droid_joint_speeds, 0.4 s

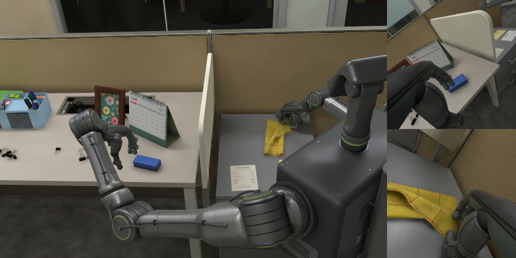R joints 19 41 74 51 -54 -17, 689 -548 0, 9 2 -100, 98 15 9, 14, tips 20 33 128, 20 79 129, 7 52 88, -12 48 78, -26 46 71. L joints 53 30 79 65 -106 -34, 726 267 292, -8 -3 -100, -45 90 1, 66, tips 18 -13 148, 28 -97 149, 8 -97 149, -12 -48 79, -25 -47 71. Torso joints 576. Camera -376 795 1307, 63 -48 -61, -64 -77 -7

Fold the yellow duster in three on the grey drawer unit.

[-0.04, -0.02, 0.02, -0.03, 0.03, -0.01, 0.87, 0.000, 0.000, 0.000, 0.000, 0.000, 0.000, 0.000, 0.000, 0.000, 0.000, 0.000, 0.000, 0.000, 0.000, 0.000, 0.00, 0.00, 0.00, 0.00, 0.00, 0.00, 0.42, 0.000, 0.000, 0.000, 0.000, 0.000, 0.000, 0.000, 0.000, 0.000, 0.000, 0.000, 0.000, 0.000, 0.000, 0.000, 0.000]
